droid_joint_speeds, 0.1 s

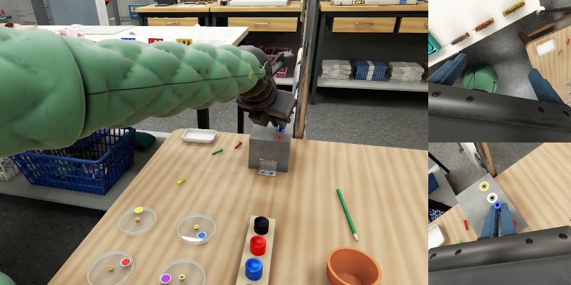R joints 79 67 -91 86 81 -35 7, 929 -569 106, 66 18 -73, 26 -97 0, 7. L joints 98 14 -85 76 96 -98 63, 865 -96 355, 0 0 -100, 0 -100 0, 110. Torso joints 586. Camera 444 -994 407, 51 71 -49, 81 -59 -3

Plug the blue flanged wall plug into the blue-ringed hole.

[0.00, 0.00, 0.00, 0.00, 0.00, 0.00, 0.00, 1.00, 0.00, 0.00, 0.00, 0.00, 0.00, 0.00, 0.00, 0.00, 0.000]
